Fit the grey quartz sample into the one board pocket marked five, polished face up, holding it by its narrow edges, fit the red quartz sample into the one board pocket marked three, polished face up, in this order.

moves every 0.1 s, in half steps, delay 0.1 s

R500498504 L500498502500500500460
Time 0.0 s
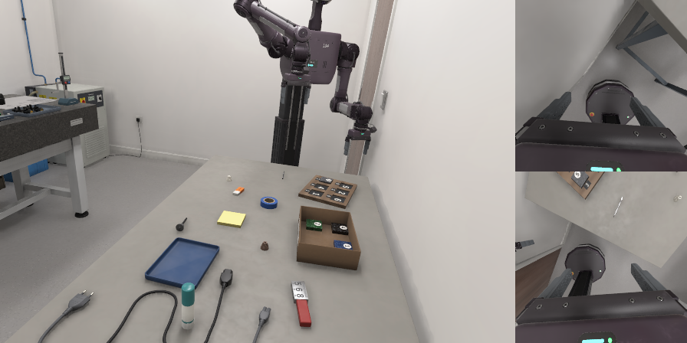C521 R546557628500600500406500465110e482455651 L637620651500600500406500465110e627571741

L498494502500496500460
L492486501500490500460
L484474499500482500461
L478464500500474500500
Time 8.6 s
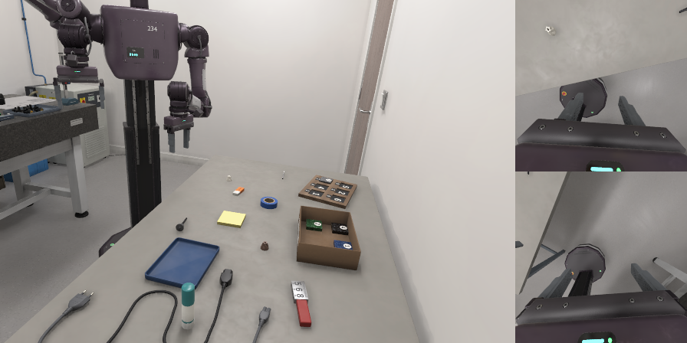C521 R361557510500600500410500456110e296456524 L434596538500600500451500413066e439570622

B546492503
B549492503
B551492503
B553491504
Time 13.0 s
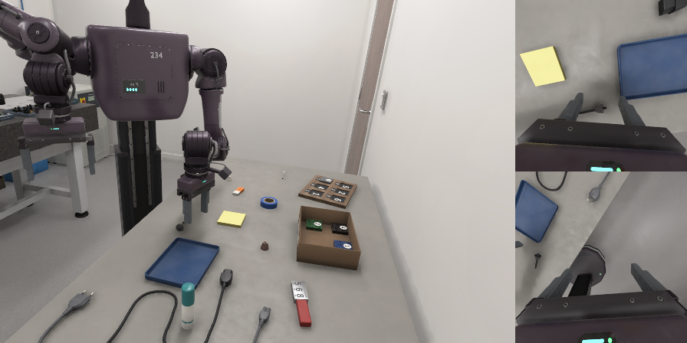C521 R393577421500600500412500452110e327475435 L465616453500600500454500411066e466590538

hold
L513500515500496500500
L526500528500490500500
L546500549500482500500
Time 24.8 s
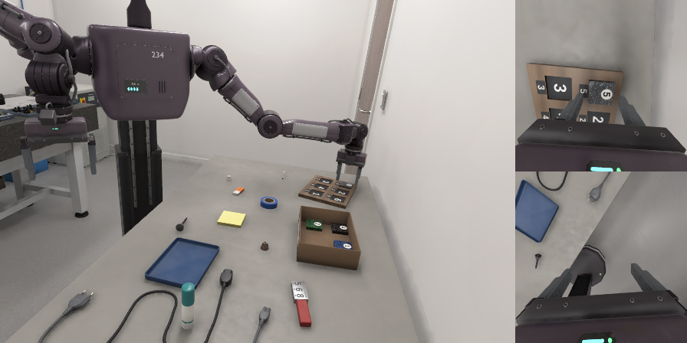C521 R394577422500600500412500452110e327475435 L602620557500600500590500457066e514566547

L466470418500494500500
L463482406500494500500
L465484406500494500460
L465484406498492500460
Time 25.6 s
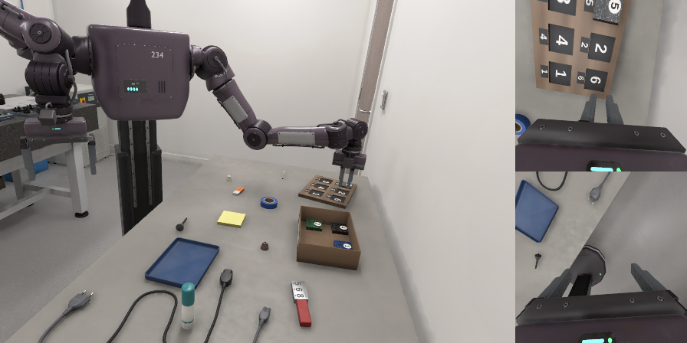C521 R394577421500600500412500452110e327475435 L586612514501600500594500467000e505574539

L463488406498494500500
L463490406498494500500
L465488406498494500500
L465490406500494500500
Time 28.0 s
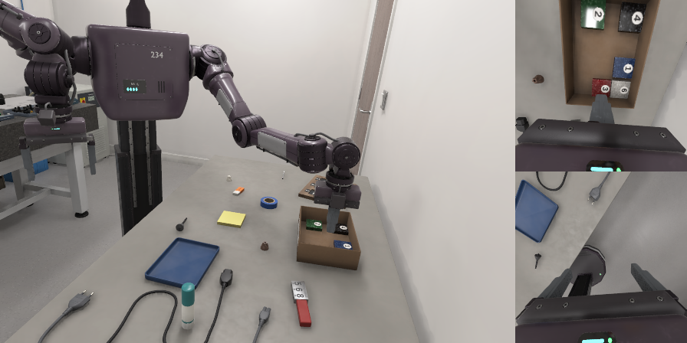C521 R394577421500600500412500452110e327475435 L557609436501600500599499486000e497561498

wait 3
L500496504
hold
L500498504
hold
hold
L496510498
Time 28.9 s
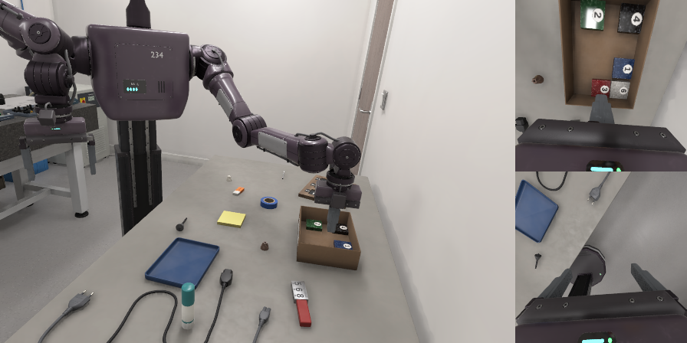C521 R394577421500600500412500452110e327475435 L557609436501600500599499486000e498560498

L496524494
L497540492500500502500
L498550494
L498552498500498500500
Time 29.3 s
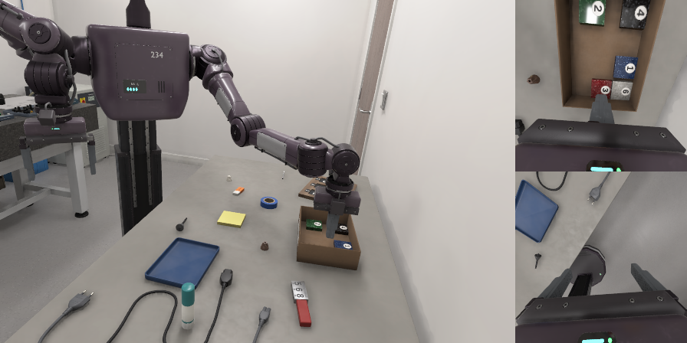C521 R394577421500600500412500452110e327475435 L557618434499600500599501486000e496559495

L498550502
L498536504
L498520502
L498510502
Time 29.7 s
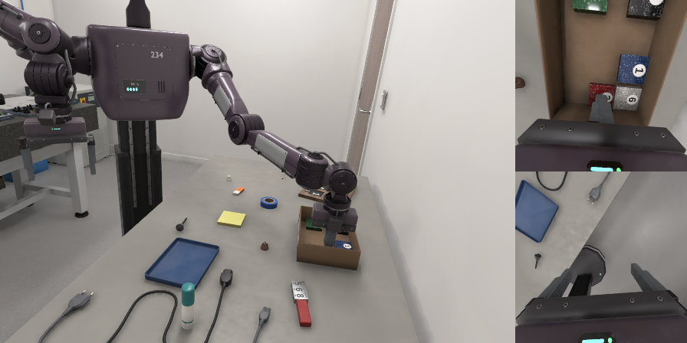C521 R394577421500600500412500452110e327475435 L557626434499600500599501487000e495558493

L496508504
hold
L494502506
L489502511
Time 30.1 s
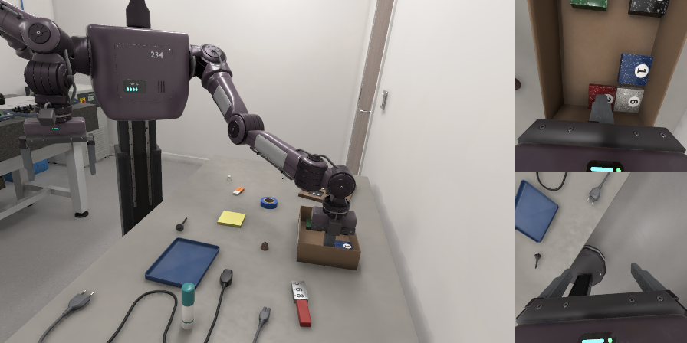C521 R394577421500600500412500452110e327475435 L557627434500600500599500487000e494558494

L481502515
L479502516
L479502516
L483502513
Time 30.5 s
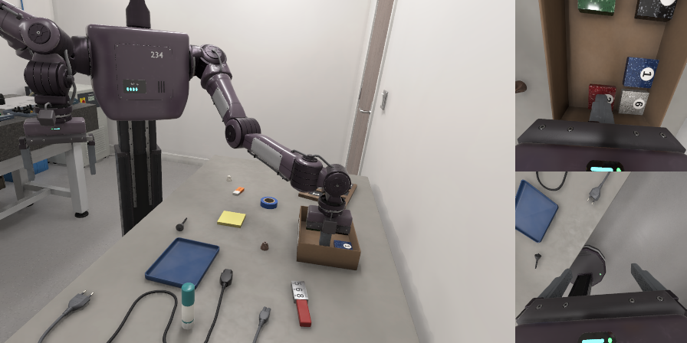C521 R394577421500600500412500452110e327475435 L554627436500600500599500487000e491564496

L491502511
L494496506
L496488506500500500540
L500478504500500500540
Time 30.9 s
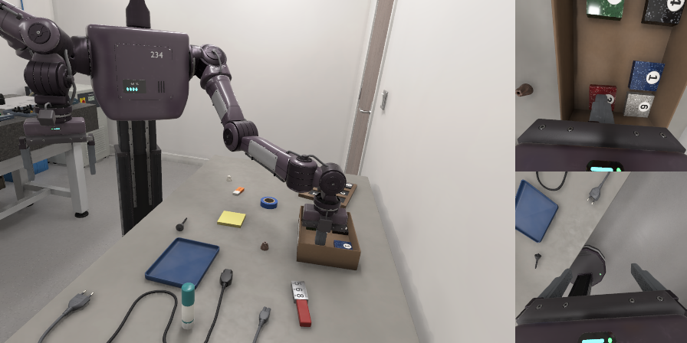C521 R394577421500600500412500452110e327475435 L552627437500600500599500487000e491565498

L502472502500500500540
L502474502500500500540
L500482502500500500540
L500488502500500500540
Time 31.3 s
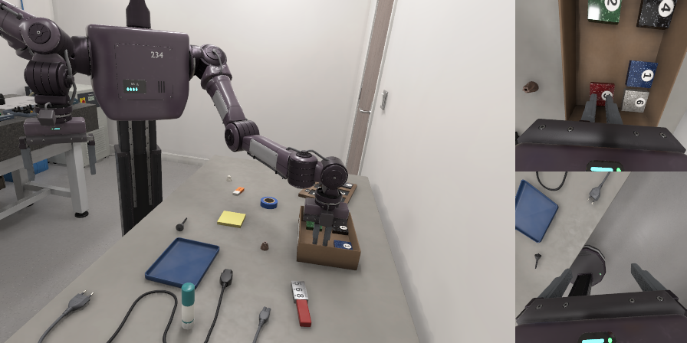C521 R394577421500600500412500452110e327475435 L552622437500600500599500486038e492565498

L500490502500500500528
hold
hold
hold
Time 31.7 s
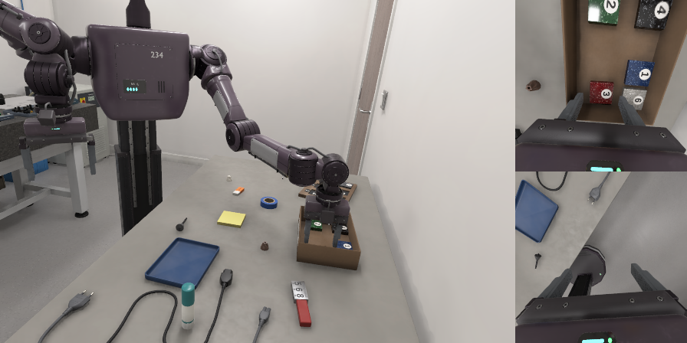C521 R394577421500600500412500452110e327475435 L552621437500600500599500486066e493565498

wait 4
L498510502500498500497
L496522502500496500500
L496526500500496500500
L496522500
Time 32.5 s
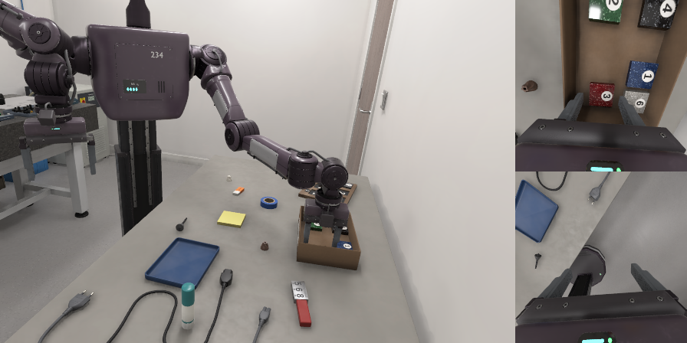C521 R394577421500600500412500452110e327475435 L552626437500600500599500489064e491564497

L498518502
L498516504
L498508504
hold
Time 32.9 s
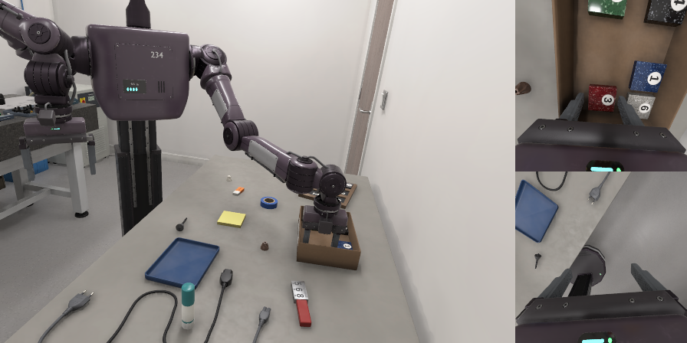C521 R394577421500600500412500452110e327475435 L552629437500600500599500489063e491564497

hold
L498498502500498500460
L500498502500498500460
L500498502500500500460
hold
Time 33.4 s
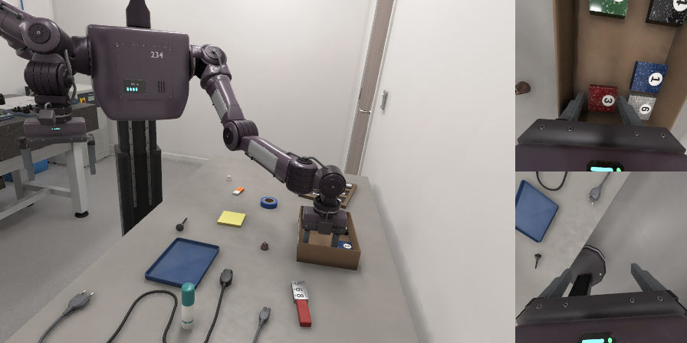C521 R394577421500600500412500452110e327475435 L552629437500600500599500490063e491564496

hold
hold
L498498504498500500460
L498498504498500500460
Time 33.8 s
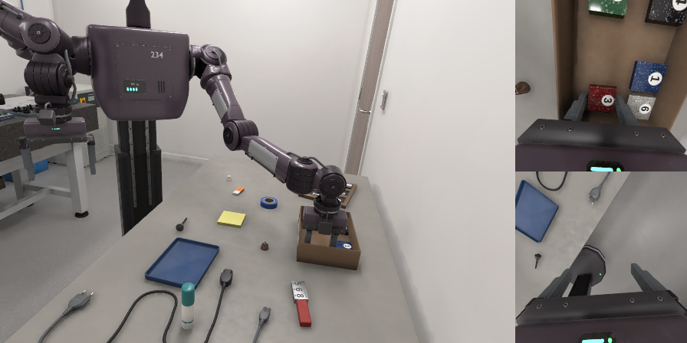C521 R394577421500600500412500452110e327475435 L552629437500600500599500489049e491564496

L498496504500500500490
L498492504500500500490
L500484502500500500490
L498472504
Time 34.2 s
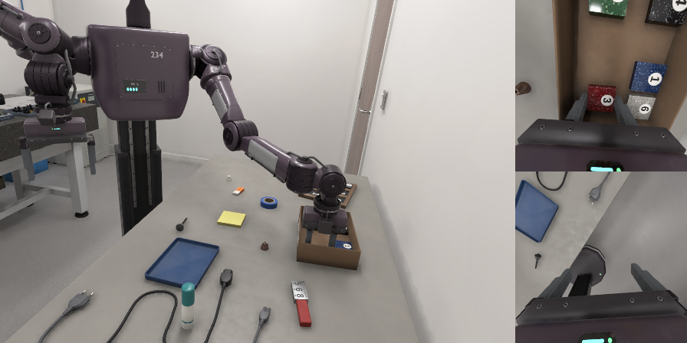C521 R394577421500600500412500452110e327475435 L552628437500600500599500489049e491564497

L500458506
L501434512
L503416520
L510432549500502500500
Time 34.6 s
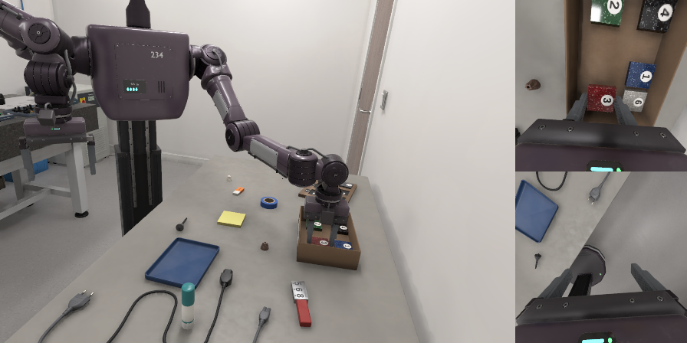C521 R394577421500600500412500452110e327475435 L552616438500600500599500489049e495565501

L516460583500506502500
L521482601500506502500
L524490607500506502500
L524494607502508500500e508528576
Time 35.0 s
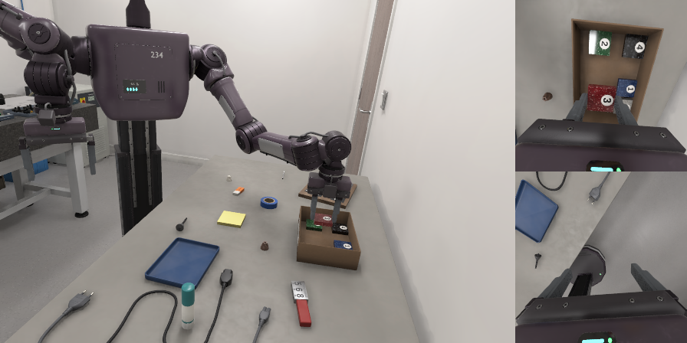C521 R394577422500600500412500452110e327475435 L556609455500600499599500485049e502572519

L524494605502508500500e491530569
L524496605500508500500e480530560
L524496607500508500500e476526552
L522496605502506500500e475522544
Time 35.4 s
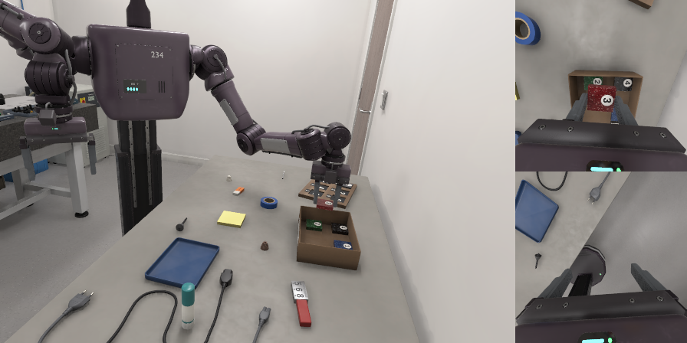C521 R394577421500600500412500452110e327475435 L562608481500600499598500478049e498578533

L524496605502506500500e479518538
L524498603500508500500e482514533
L522500603500508500500e486510531
L522500603502508500500e490506529
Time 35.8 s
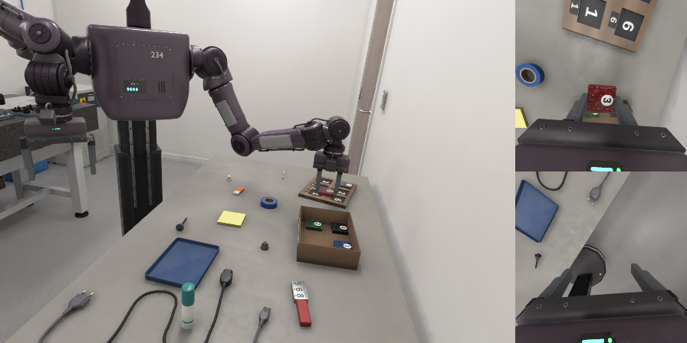C521 R394577422500600500412500452110e327475435 L567608501500600499596500474049e493582542

L522498605502506500500
L522498603500506500500
L522502603500508500500
L522506603502508500500
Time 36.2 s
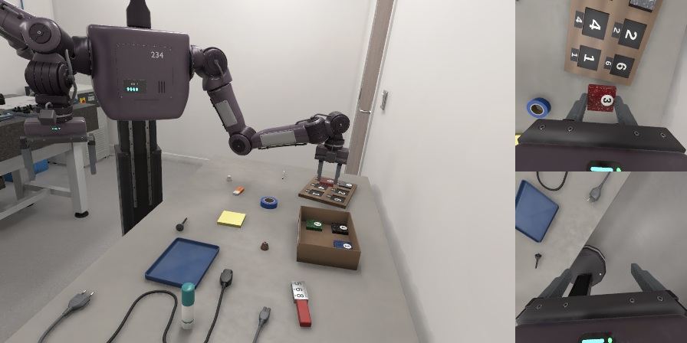C521 R394577422500600500412500452110e327475435 L572608524500600499595500468049e492583547

L522510603502508500500
L523516601500508500500
L523520599500506498500
L521524599502506498500
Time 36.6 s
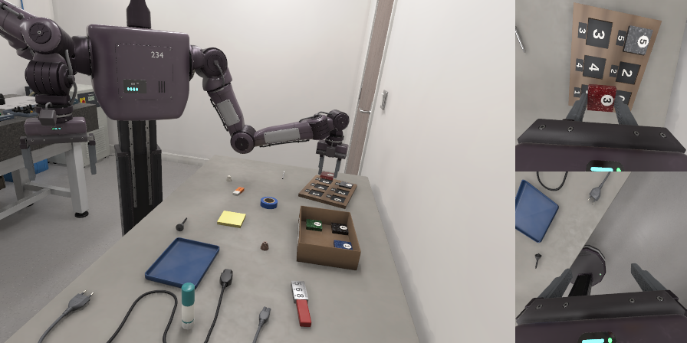C521 R394577422500600500412500452110e327475435 L579612549500600499593500462049e493582550

L521528597502508500500
L521528593500508500500
L518524583500506498500
L512518553502504498500
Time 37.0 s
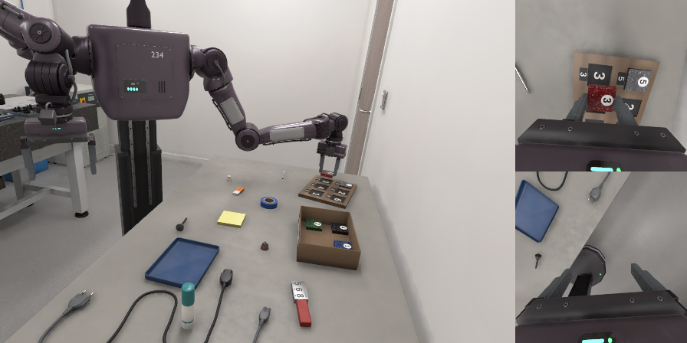C521 R394577422500600500412500452110e327475435 L583619569499600499590500457049e497579553

L506512526
L501506510
L498502506
hold
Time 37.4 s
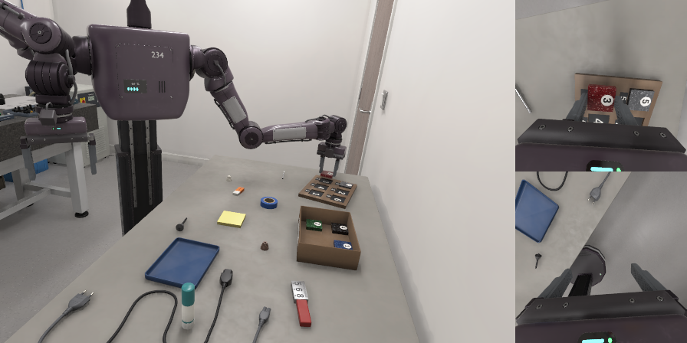C521 R394577421500600500412500452110e327475435 L585621573500600500590500456049e498579554

hold
L498498500
hold
hold
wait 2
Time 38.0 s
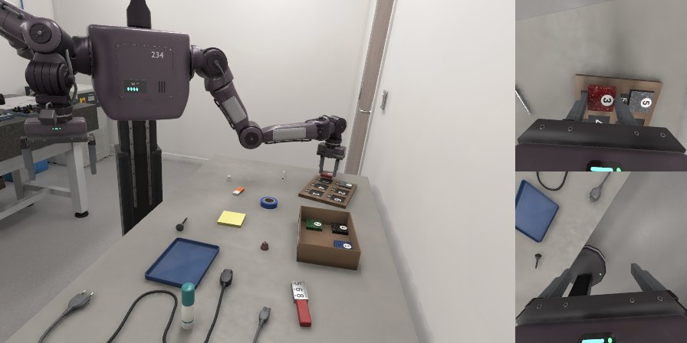C521 R394577422500600500412500452110e327475435 L585621573500600500590500456049e498579554

hold
L496496498
hold
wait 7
L496506498504500502500
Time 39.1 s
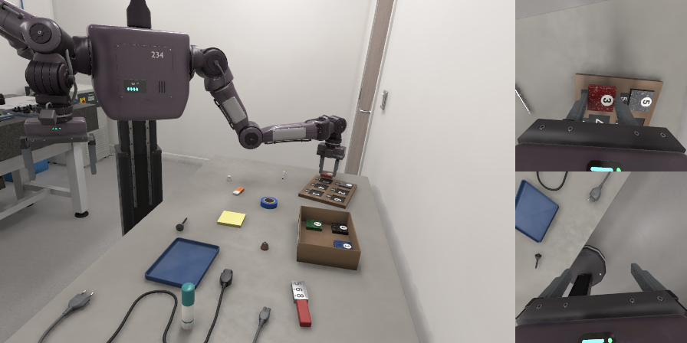C521 R394577422500600500412500452110e327475435 L584621573500600500590500456049e497579554

L494514494508500503500
L493518492508500503500
L494518494508500501500
L494512498
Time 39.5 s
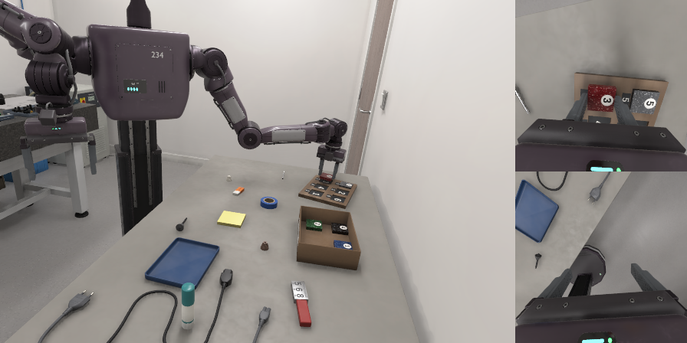C521 R394577422500600500412500452110e327475435 L584625571498600506590505457049e496579555

L496504498
L500500494
L501500492
L500498496498500500500
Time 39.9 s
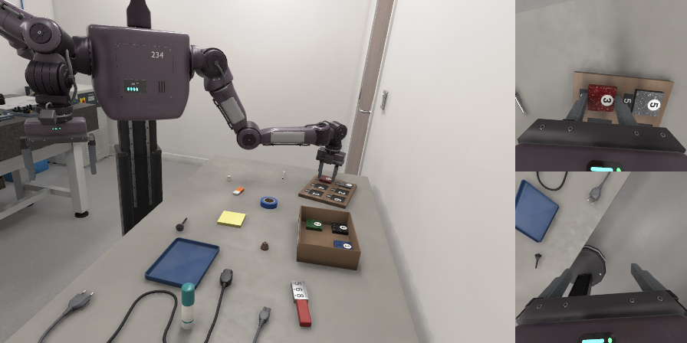C521 R394577422500600500412500452110e327475435 L584626570498600507590505457049e496579554

L498500498496500498500
L498502500494500496500
L496502502492500497500
L496502502492500497500
